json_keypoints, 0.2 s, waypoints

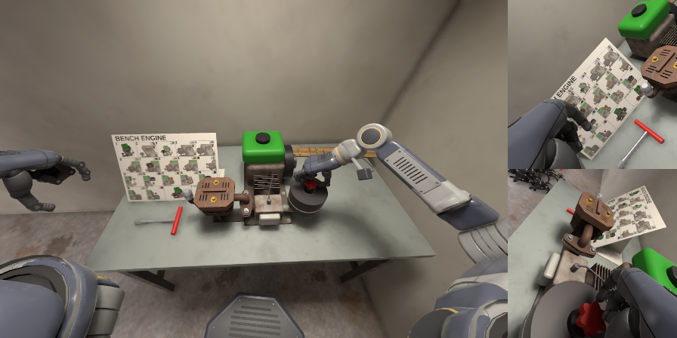R 491 -161 199, -1 -1 -100, 13 99 -1, 29, tips 16 16 107, 16 78 107, 6 43 74, -10 40 66, -22 39 60. L 297 434 363, 0 -1 -100, -98 18 0, 44, tips 15 -6 120, 15 -88 122, 7 -44 74, -10 -40 66, -21 -39 59. Base. Head 5 47. Camera 112 7 671, 68 6 -73, 8 -100 0
{"right": {"points": [491.9, -160.1, 318.6, 487.9, -185.1, 198.7, 494.2, -136.4, 198.4], "thumb": [15.8, 16.4, 106.8], "index": [16.1, 77.7, 107.4], "middle": [6.3, 43.3, 74.5], "ring": [-10.1, 40.2, 65.9], "little": [-21.7, 38.6, 59.6]}, "left": {"points": [297.7, 434.4, 483.4, 265.4, 439.3, 363.5, 328.9, 428.0, 363.3], "thumb": [15.1, -6.1, 120.4], "index": [14.7, -87.7, 121.8], "middle": [6.6, -43.5, 73.7], "ring": [-9.7, -40.3, 65.9], "little": [-21.5, -39.4, 59.4]}, "base": [0.0, 0.0, 0.000], "head": [0.082, 0.821]}

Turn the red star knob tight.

{"right": {"points": [490.3, -158.5, 319.9, 502.2, -177.2, 199.9, 478.4, -140.8, 199.8], "thumb": [16.8, 23.4, 105.8], "index": [17.1, 71.7, 107.4], "middle": [6.3, 43.3, 74.6], "ring": [-10.2, 40.2, 65.7], "little": [-21.4, 38.6, 59.7]}, "left": {"points": [297.3, 435.9, 483.3, 264.9, 439.9, 363.4, 328.5, 428.1, 363.3], "thumb": [15.1, -6.0, 120.4], "index": [14.8, -86.8, 121.2], "middle": [6.6, -43.6, 72.6], "ring": [-9.8, -40.3, 65.1], "little": [-21.3, -39.4, 59.5]}, "base": [0.1, -0.3, 0.000]}
